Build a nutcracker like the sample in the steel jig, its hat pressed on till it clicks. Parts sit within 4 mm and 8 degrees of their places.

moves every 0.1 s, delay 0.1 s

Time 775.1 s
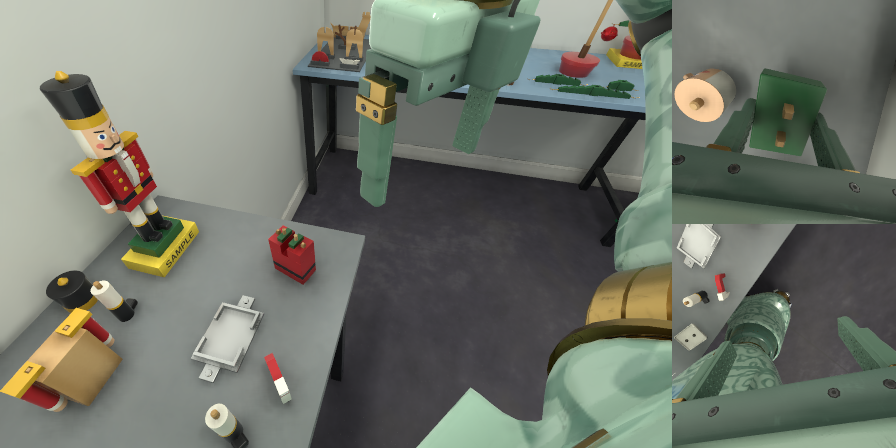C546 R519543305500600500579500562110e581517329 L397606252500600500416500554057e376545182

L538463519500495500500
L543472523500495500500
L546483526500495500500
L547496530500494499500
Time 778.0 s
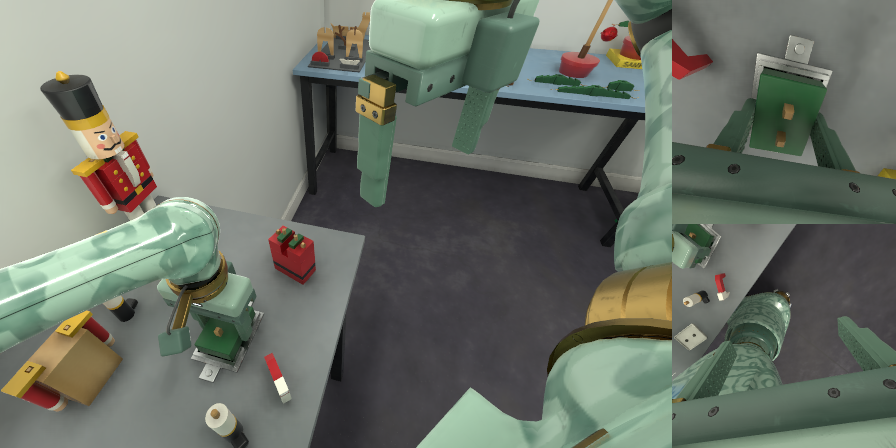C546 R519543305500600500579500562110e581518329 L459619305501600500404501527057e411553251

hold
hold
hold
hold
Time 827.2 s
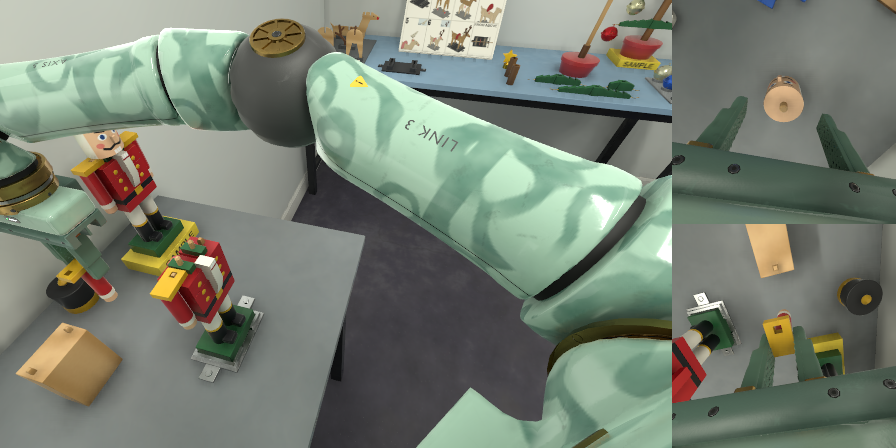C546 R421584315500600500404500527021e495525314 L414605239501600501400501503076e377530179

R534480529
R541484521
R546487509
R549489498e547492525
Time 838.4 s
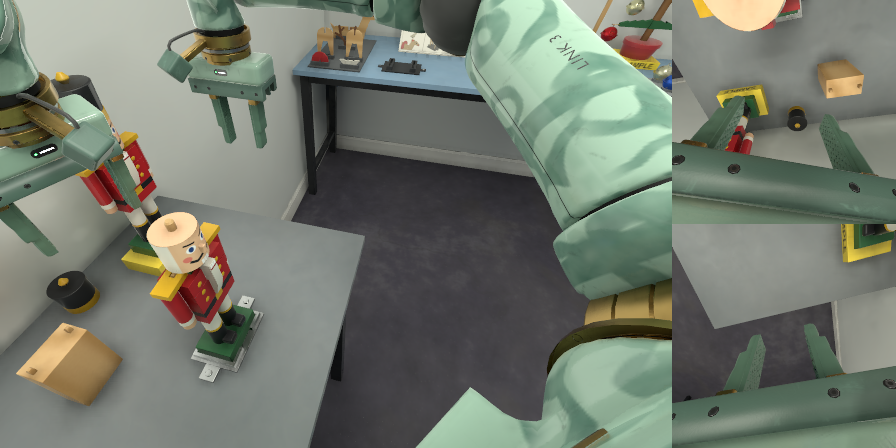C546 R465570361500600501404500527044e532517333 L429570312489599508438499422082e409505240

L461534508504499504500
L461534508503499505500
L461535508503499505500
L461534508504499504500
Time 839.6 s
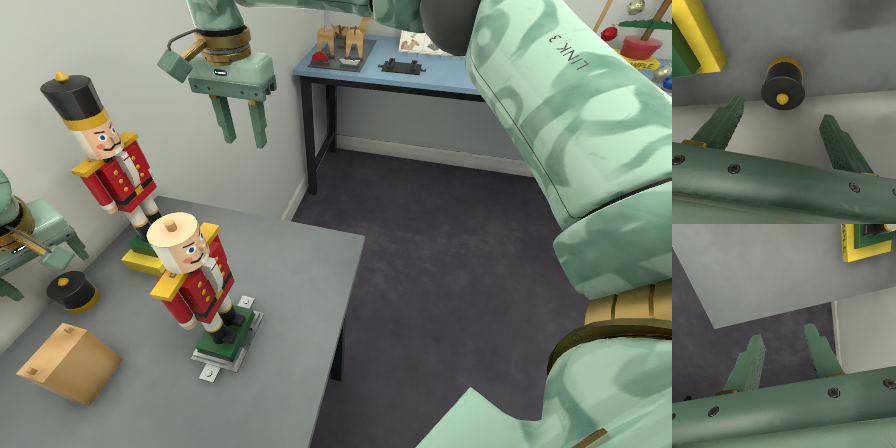C546 R465570362500600501404500527044e532517333 L392603320475595519440500420082e399529241

L501512501
L500526503
L497535505
L493535506
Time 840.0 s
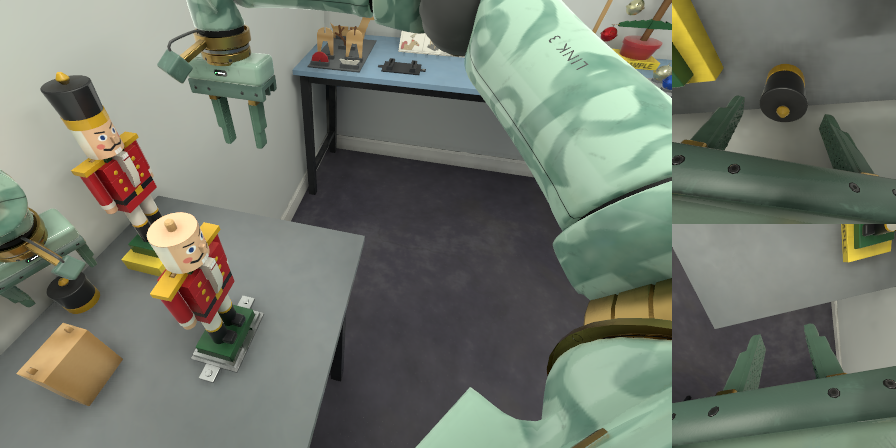C546 R465570362500600501404500527044e532517333 L391612321475595518440500420082e401536243

L493530505
L494522504
L497512503
hold
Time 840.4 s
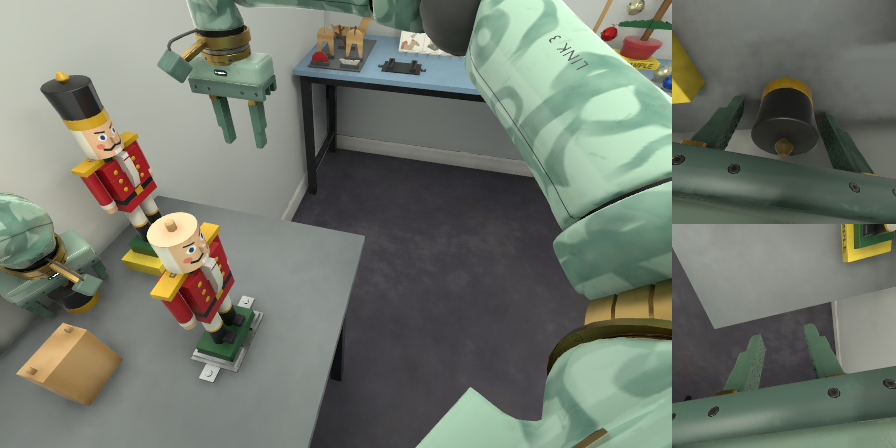C546 R465570362500600501404500527044e532517333 L389623323475595518441500420082e404544245

hold
L501498499500500500462
hold
hold
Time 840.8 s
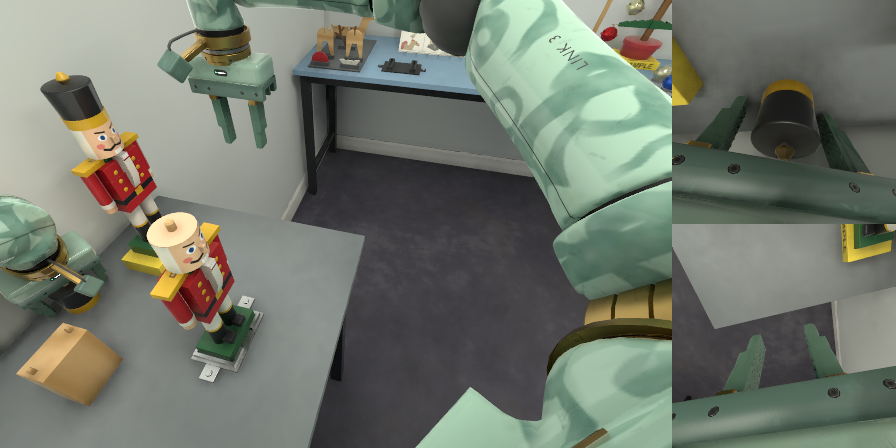C546 R465570362500600501404500527044e532517333 L389623323475595518441500420055e404544245

hold
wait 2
L506485498500501500500
L514471497500503500500
L523461495500505500500e492467492
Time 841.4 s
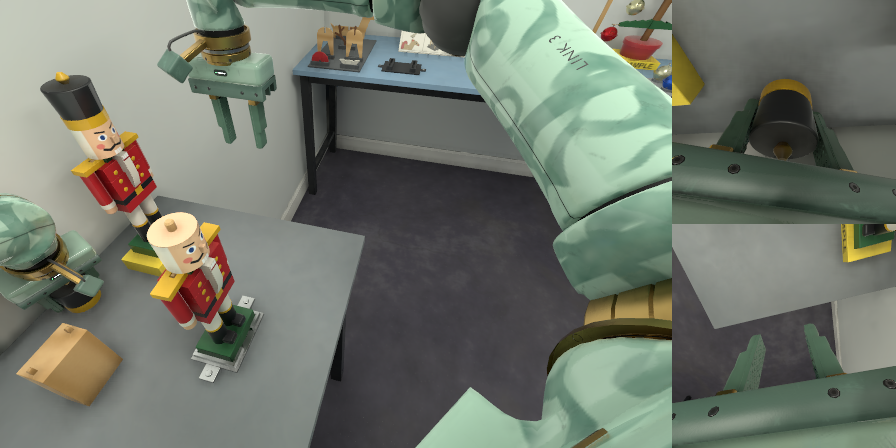C546 R465570361500600500404500527044e532517333 L391619323475595519439500420054e402539244

L530459493500506500500e495464493
L532458492500506500500
L533458492500506500500
L534458492499507499500
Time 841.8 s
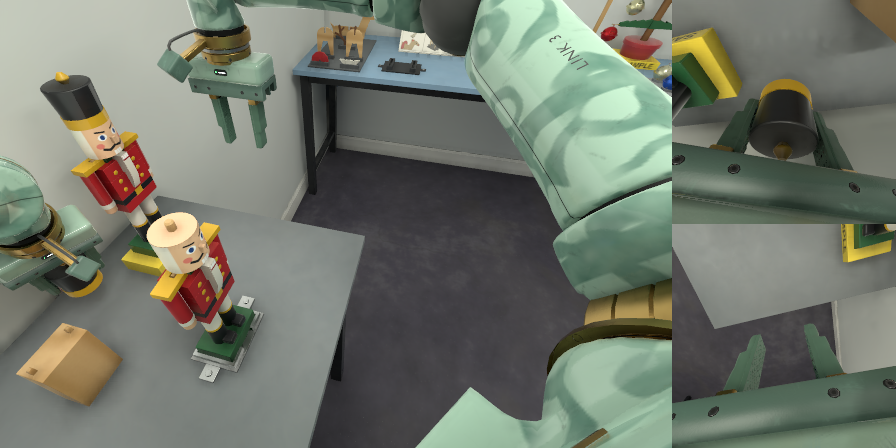C546 R465570362500600500404500527044e532517333 L403602320477595522433500426054e400525241

L534458492499507499500
L534458492500507500500
L534457492500507500500
L534457492499507500500
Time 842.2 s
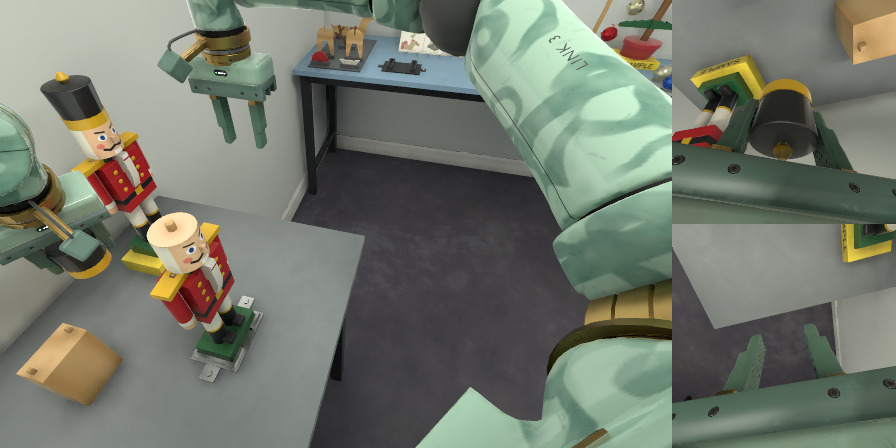C546 R465570362500600500404500527044e532517333 L417584317479595524425500434054e402513238

L534458492499506499500
L534458493500506499500
L535458492500507500500
L535458492500507500500
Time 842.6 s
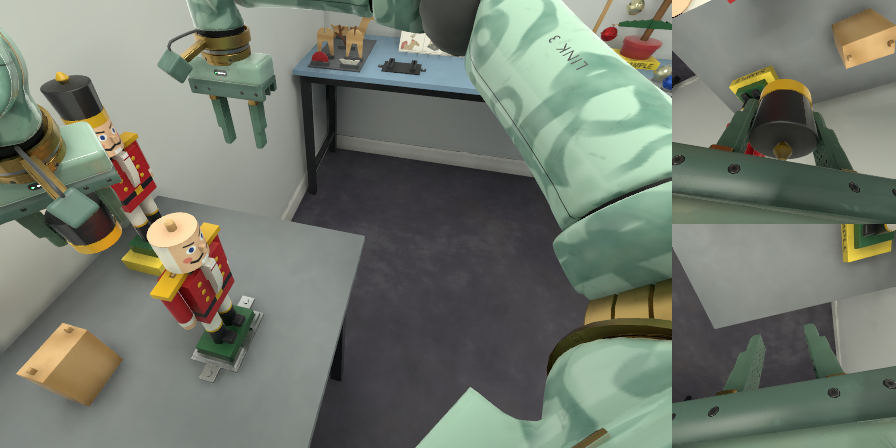C546 R465570362500600500404500527044e532517333 L431566313482595526419500441054e407502236

L536460492500507500500
L540471491500509500500e519479499
L543484490500509500500
L538497491500508499500
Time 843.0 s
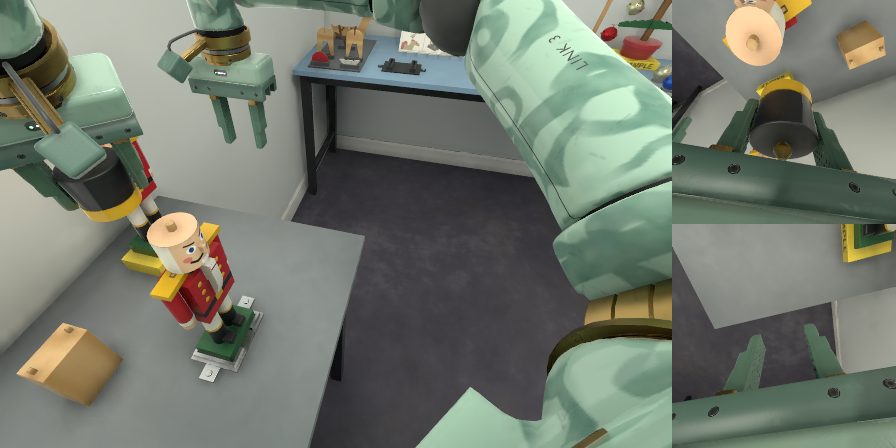C546 R465570362500600500404500527044e532517333 L447552310484595528412500452054e415493236

L529506493499506499500
L515505496
L505502498500501500500
hold
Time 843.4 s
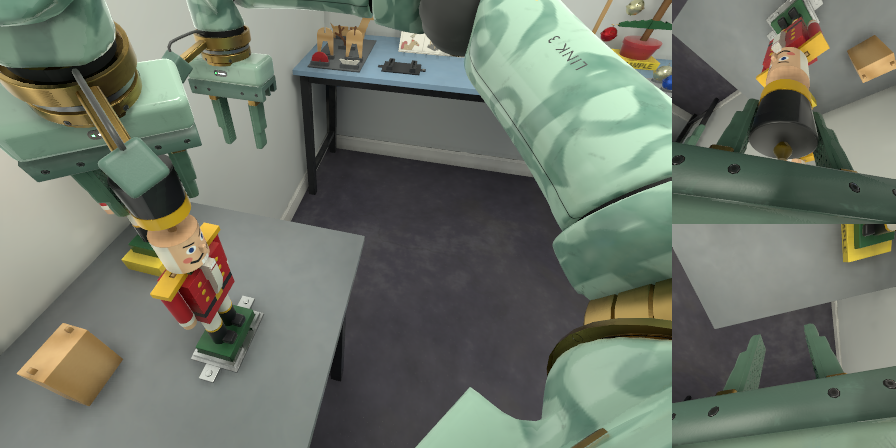C546 R465570362500600500404500527044e532517333 L457554307487595528409500458054e417492237

hold
hold
L500500500
L500501499
L501503499
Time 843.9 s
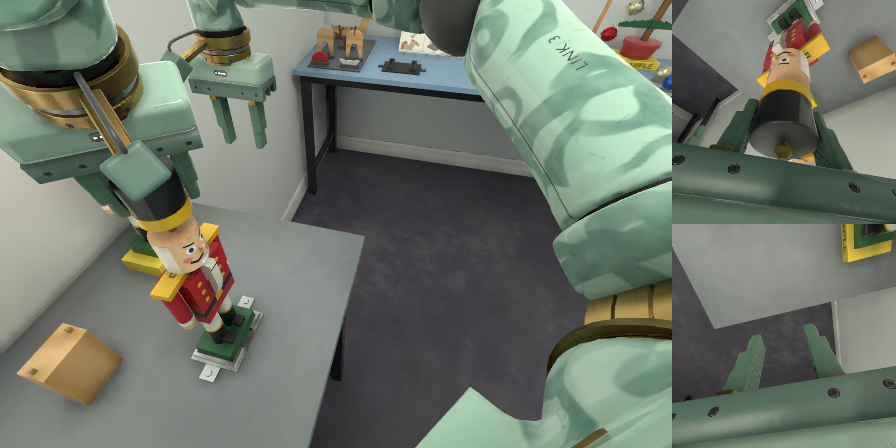C546 R465570362500600501404500527044e532517333 L457554307487595528409500458054e417493237

L501505499
L500505499
L500505499
L500505499
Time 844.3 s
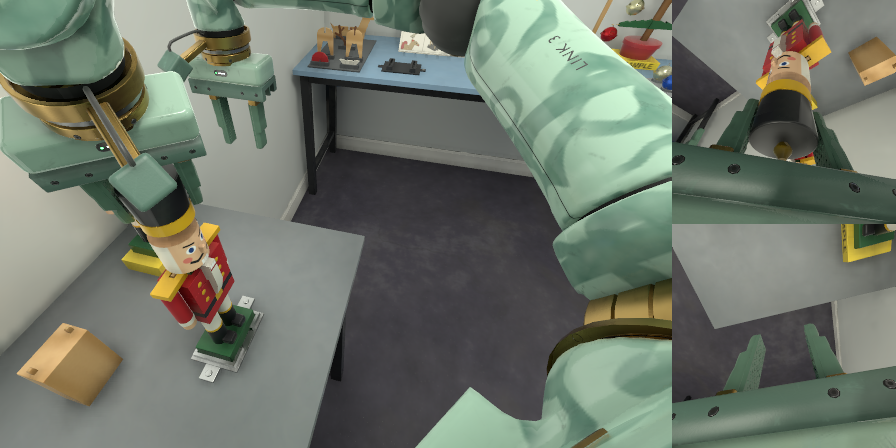C546 R465570362500600500404500527044e532517333 L457556307487595528409500458054e417493238

L501505499
L501505499
L500505499
L500505500
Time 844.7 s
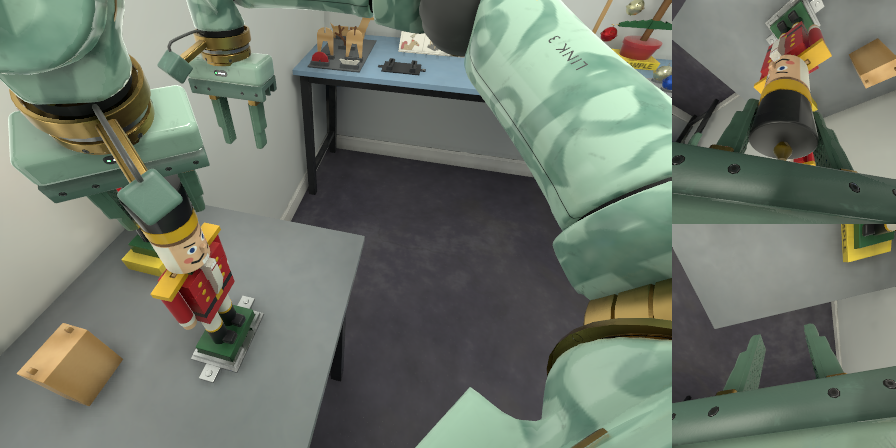C546 R465570362500600501404500527044e532517333 L458559307487595528409500458054e416494238

L500505500
L501506499
L501508499
L501511500
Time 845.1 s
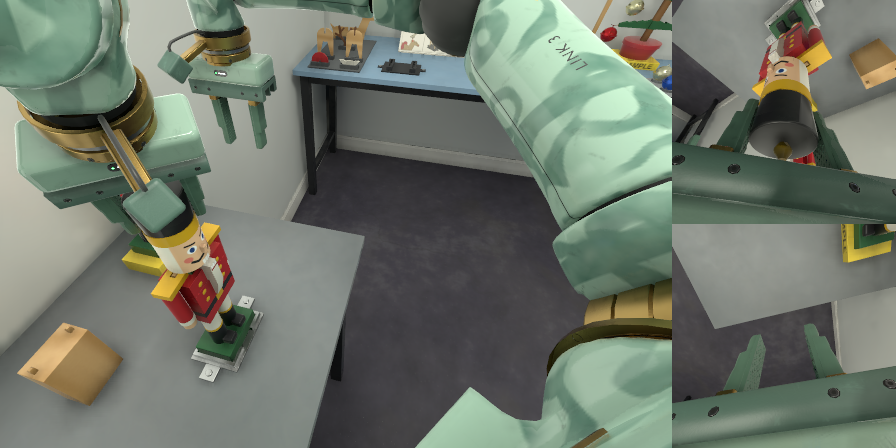C546 R465570362500600501404500527044e531517334 L457560307486595528409499458054e417495239

L501513500
L500515500
L499516500
hold
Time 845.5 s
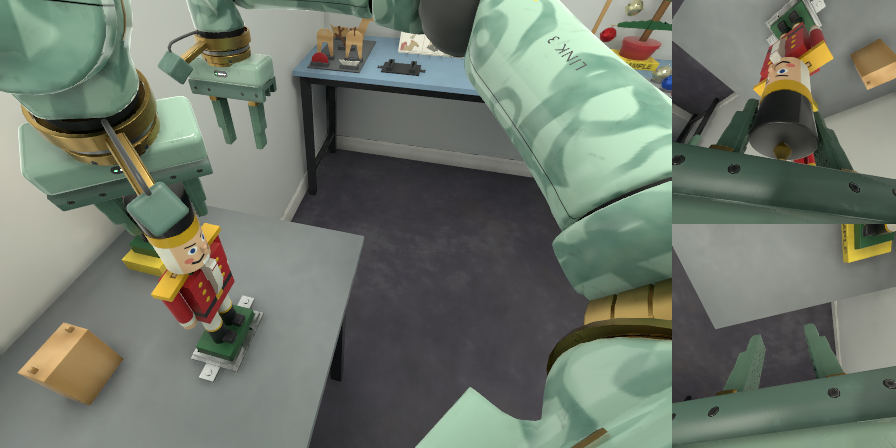C546 R464570362500600501404500527044e531517334 L457560307487595529409500458054e416495239

hold
hold
L500507500
L499501500499500500524
L499500500499500500500
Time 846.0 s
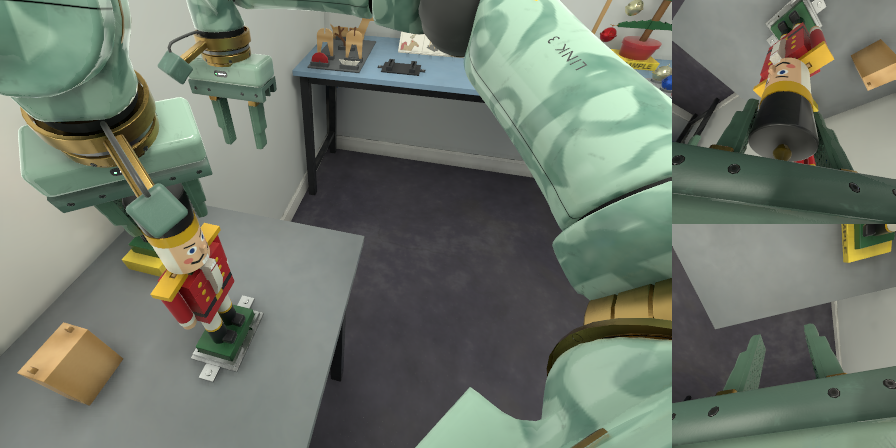C546 R464570362500600501404500527044e531517334 L458560307487595529409500458055e416495239

hold
L501498499
hold
hold
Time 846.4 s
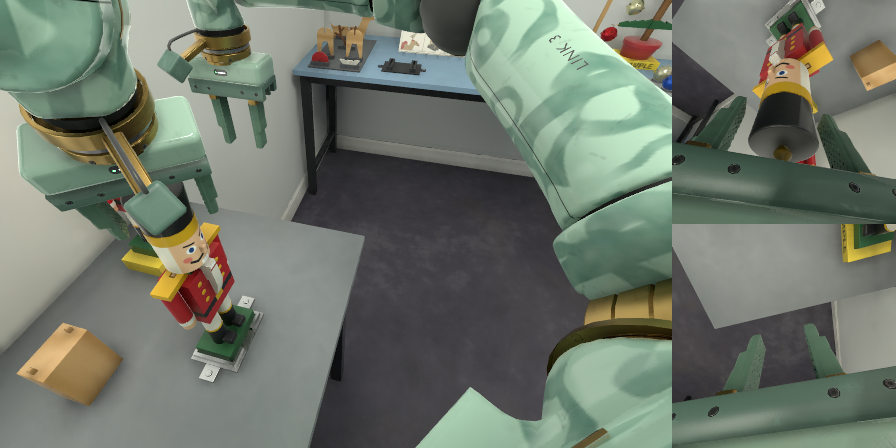C546 R465570362500600501404500527044e532517333 L457560307487595528409500458078e416495239

L500498499
L501487499
L501475499
L500470500
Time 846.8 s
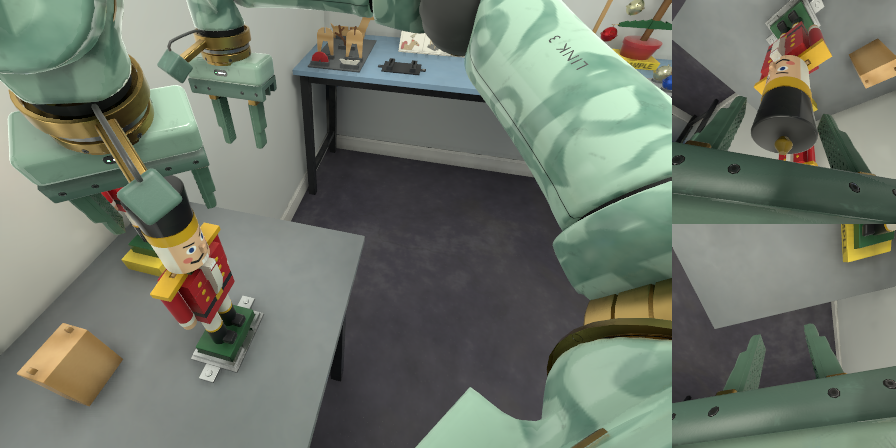C546 R465570362500600501404500527044e532517333 L458555307487595528409500458078e417493237

L499470498
L495470488498500499500
L489472475495500498500
L483482463492500496500
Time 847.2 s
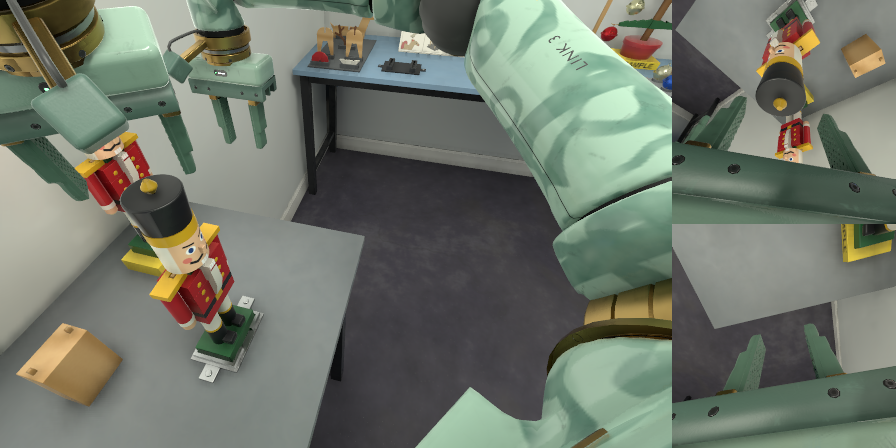C546 R465570362500600500404500527044e531517333 L455542302488596525409500458078e416488231

L480493456490500495497
L479507455490500496500
L480517455490499496500
L480522456490499496500
